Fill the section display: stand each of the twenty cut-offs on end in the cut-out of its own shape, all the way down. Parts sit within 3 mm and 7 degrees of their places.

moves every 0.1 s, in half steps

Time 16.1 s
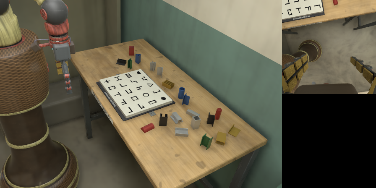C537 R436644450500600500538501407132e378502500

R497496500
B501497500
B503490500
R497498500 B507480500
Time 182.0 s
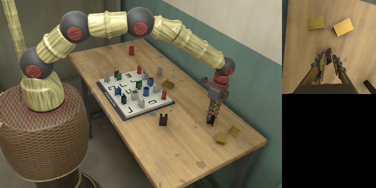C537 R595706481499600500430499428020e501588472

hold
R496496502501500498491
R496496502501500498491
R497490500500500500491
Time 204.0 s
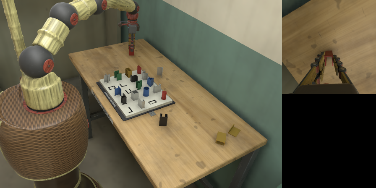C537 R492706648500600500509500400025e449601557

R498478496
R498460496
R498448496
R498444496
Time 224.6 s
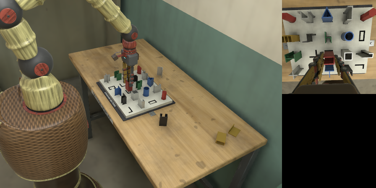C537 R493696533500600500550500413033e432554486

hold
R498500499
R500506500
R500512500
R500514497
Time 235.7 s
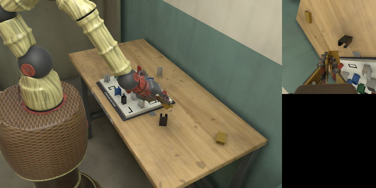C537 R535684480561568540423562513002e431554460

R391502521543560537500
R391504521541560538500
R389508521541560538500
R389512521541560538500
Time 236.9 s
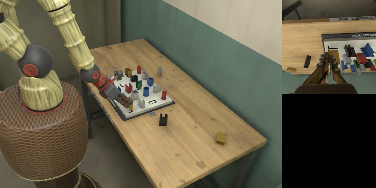C537 R493696487554579530451500587002e412547464

hold
hold
hold
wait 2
R500498497
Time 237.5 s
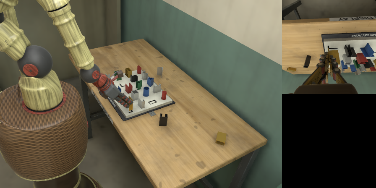C537 R493696488554579530451500587002e412547464

R501498496
R501498496
R501498496
hold
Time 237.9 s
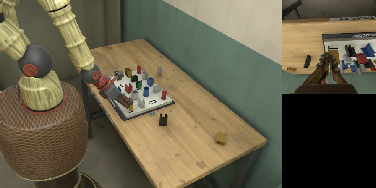C537 R494696487554579530451500587002e413547464

hold
R497500498
R497506498501502498500
R497510498
R498514499
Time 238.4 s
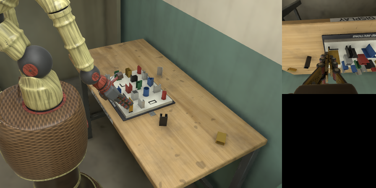C537 R494698487555578530452500587002e413548464

R498516499
R497520498
R497520498
R497520498
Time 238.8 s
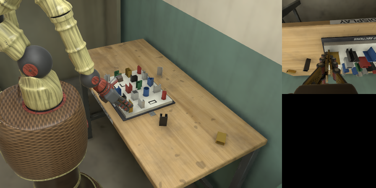C537 R494702487555578531452500588002e415552464

hold
hold
hold
R498502499500500503510
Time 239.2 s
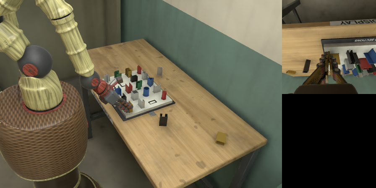C537 R493703487555578531452500588002e416553464

R498502499500500503509
hold
hold
hold
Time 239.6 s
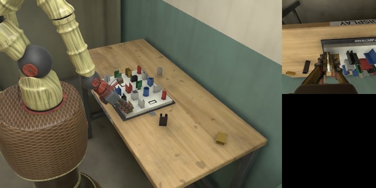C537 R494704487554578531452499588014e417553464

hold
R495492496
R485476490
R479460481497496498500
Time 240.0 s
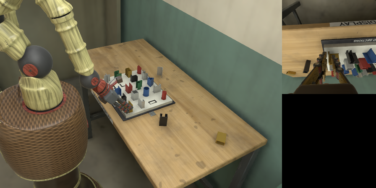C537 R492701486554578531452499588015e415551464

R502450468488480486500
R537452457478462473500
R574464452470448463500
R596480454466442460500e546524481
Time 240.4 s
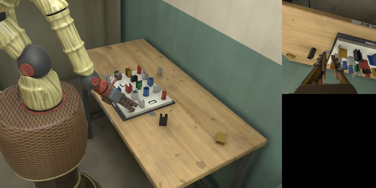C537 R501693478560572534432523570015e413549463

R603490457463438460500
R601492457461438459500
R598488458460436458500
R589492459460436458540
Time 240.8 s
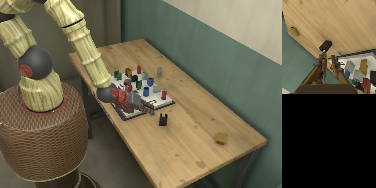C537 R521692470562566543422557525015e425556457

R590494462461438459540
R588496463461438459540
R588496463460438460540
R586494463460436460540
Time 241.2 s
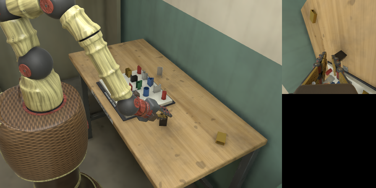C537 R539692463558562553441577475019e438565450

R583496467462436462540
R583496467462436462500
R582498468462438462500
R581498470460438460500
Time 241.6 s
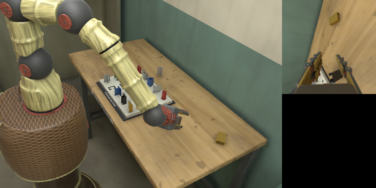C537 R554692457549563560476576440048e451574444

R577500472460436463500
R579498471460436463500
R579502471462434464500
R578506473462434464500
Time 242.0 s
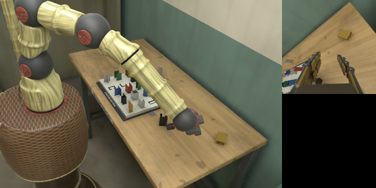C537 R573694450535569563533554422056e465584439

R577506472461434466500
R575506473461434466500
R576508476461434469500
R574512477462436470500
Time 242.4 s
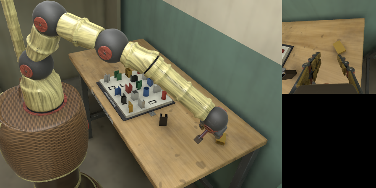C537 R588697445523579557576523439056e480594437

R570512479466442473500
R558512485469450478500
R539514496477468484500
R521518506487484490500
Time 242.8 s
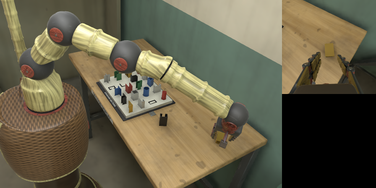C537 R599700442517586548592503462056e491604437

R507514508
hold
hold
R497496500500500500500
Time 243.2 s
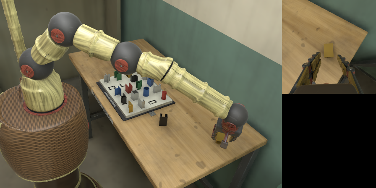C537 R600702443518586547593501464056e492606438

hold
hold
R498510512
R501524521
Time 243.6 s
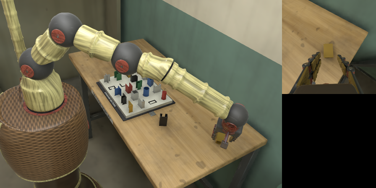C537 R600704444518586547593501464056e492606438

R502536527500498500500
R506536525498498499460
R502530520498500499460
R502518514500500500460
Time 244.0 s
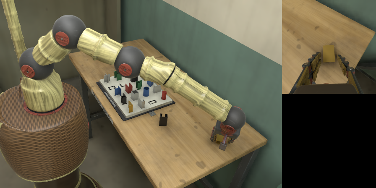C537 R602711449517587547594500465056e494611440

R498504506
hold
R497496500500502497460
R497494500500502497460
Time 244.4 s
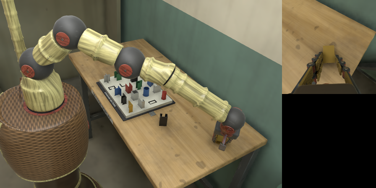C537 R602712449518586547593500464040e494612440

R496496502500500500460
hold
hold
R497494500
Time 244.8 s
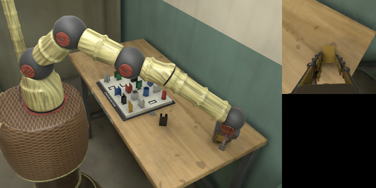C537 R602712449517587547594501465039e494612440

R497486500
R497474500
R497458500
R496448502
